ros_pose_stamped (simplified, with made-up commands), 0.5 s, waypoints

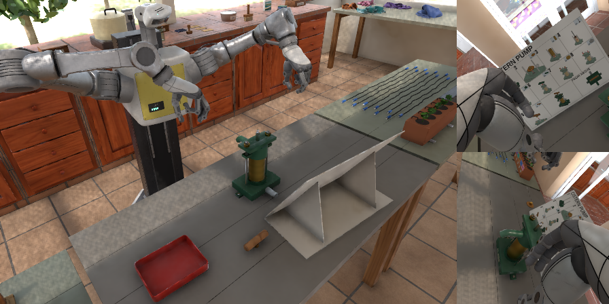R 519 -63 303, 0 0 -100, 49 87 0, 41, tips 14 22 135, 26 80 135, 7 80 135, -11 43 71. L 594 307 324, 0 0 -100, -100 -1 0, 14, tips 16 -29 122, 18 -72 124, 7 -47 80, -11 -43 71. Base. Camera 1318 -429 765, -70 44 -57, 55 84 -3
right_pose: {position: {x: 0.5188, y: -0.0631, z: 0.3028}, orientation: {x: 0.254, y: 0.967, z: -0.001, w: 0.002}}
right_gripper: {position: 0.0415}
right_thumb: {thumb_x: 0.0138, thumb_y: 0.0220, thumb_z: 0.1345}
right_index: {index_x: 0.0255, index_y: 0.0795, index_z: 0.1353}
right_middle: {middle_x: 0.0070, middle_y: 0.0798, middle_z: 0.1353}
right_ring: {ring_x: -0.0109, ring_y: 0.0433, ring_z: 0.0710}
left_pose: {position: {x: 0.5937, y: 0.3075, z: 0.3238}, orientation: {x: 0.711, y: -0.703, z: 0.000, w: 0.002}}
left_gripper: {position: 0.0140}
left_thumb: {thumb_x: 0.0162, thumb_y: -0.0291, thumb_z: 0.1221}
left_index: {index_x: 0.0176, index_y: -0.0719, index_z: 0.1236}
left_middle: {middle_x: 0.0066, middle_y: -0.0469, middle_z: 0.0802}
left_ring: {ring_x: -0.0108, ring_y: -0.0434, ring_z: 0.0714}
base: {forward: 0.0000, left: 0.0000, turn_left: 0.000}

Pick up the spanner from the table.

right_pose: {position: {x: 0.5185, y: -0.0640, z: 0.3029}, orientation: {x: 0.254, y: 0.967, z: 0.000, w: 0.002}}
right_ring: {ring_x: -0.0110, ring_y: 0.0438, ring_z: 0.0706}
left_pose: {position: {x: 0.5934, y: 0.3071, z: 0.3240}, orientation: {x: 0.712, y: -0.702, z: -0.001, w: 0.001}}
left_gripper: {position: 0.0137}
left_thumb: {thumb_x: 0.0160, thumb_y: -0.0292, thumb_z: 0.1222}
left_index: {index_x: 0.0172, index_y: -0.0720, index_z: 0.1236}
left_middle: {middle_x: 0.0065, middle_y: -0.0470, middle_z: 0.0799}
left_ring: {ring_x: -0.0108, ring_y: -0.0434, ring_z: 0.0715}
base: {forward: 0.0386, left: -0.1290, turn_left: -0.237}
